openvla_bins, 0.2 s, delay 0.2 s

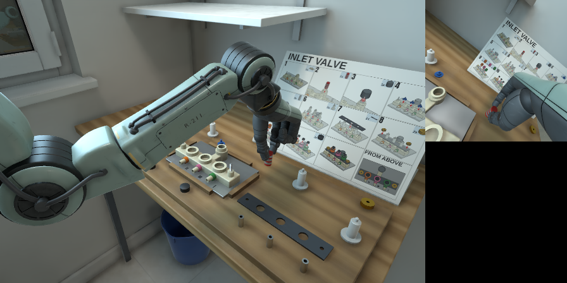R 138 22 632, 3 85 52, 72 -38 58, 4, tips 19 39 149, 21 72 150, 8 53 82, -14 49 73. Base. Camera 448, -2 -86 -52

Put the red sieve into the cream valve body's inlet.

102 115 141 129 129 127 0 128 128 128 128 128 128 128 128 128 128 128 128 128 128 128
